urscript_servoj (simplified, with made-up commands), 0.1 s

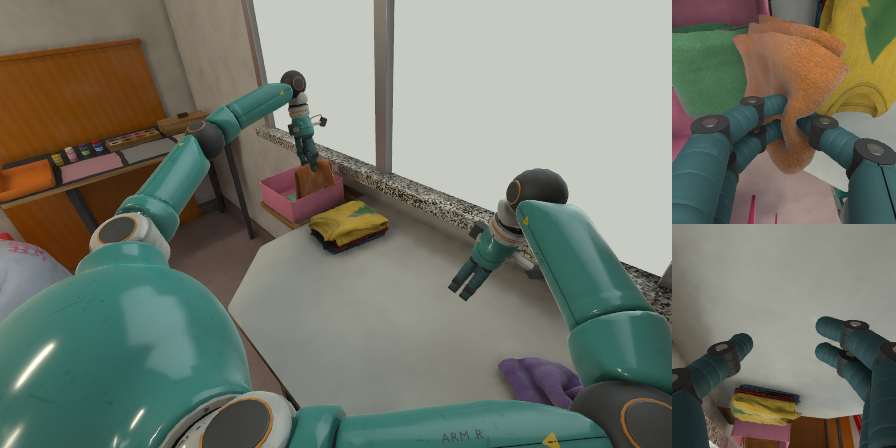R joints 119 75 -66 92 -71 84 41, 581 -180 128, 7 33 -94, -99 -9 -10, 49, tips 0 -33 145, 12 32 146, -12 33 146. L joints 132 72 -82 44 -70 105 -95, 632 401 173, -3 -20 -98, -16 -97 20, 5, tips 0 17 146, 12 -5 147, -12 -4 147. Torso joints 275. Base. Camera 105 -405 598, 50 66 -56, 77 -64 -8
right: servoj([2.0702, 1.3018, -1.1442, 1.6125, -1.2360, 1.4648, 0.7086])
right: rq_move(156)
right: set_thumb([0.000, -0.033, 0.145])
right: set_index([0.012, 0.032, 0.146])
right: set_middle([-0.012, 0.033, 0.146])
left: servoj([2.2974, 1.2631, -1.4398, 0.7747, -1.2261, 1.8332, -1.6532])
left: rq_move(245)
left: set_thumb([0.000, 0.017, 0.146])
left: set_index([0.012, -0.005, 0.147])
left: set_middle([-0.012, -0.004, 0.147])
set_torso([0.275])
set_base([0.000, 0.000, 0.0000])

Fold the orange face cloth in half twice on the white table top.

right: rq_move(155)
right: set_middle([-0.012, 0.033, 0.147])
left: servoj([2.2925, 1.2593, -1.4338, 0.7710, -1.2161, 1.8322, -1.6565])
left: rq_move(255)
left: set_thumb([0.000, 0.002, 0.140])
left: set_index([0.012, 0.006, 0.142])
left: set_middle([-0.012, 0.007, 0.142])
set_base([0.000, 0.000, 0.0001])
